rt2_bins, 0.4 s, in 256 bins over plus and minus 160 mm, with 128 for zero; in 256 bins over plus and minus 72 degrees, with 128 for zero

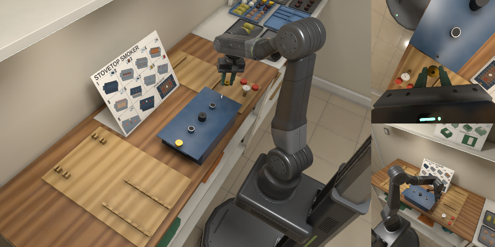R 439 -250 161, 0 0 -100, 79 61 0, 28. Base. Camera 95 743 1036, 31 -58 -75, -84 -54 7

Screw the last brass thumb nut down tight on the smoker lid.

0 128 147 130 128 128 154 255 128 128 128
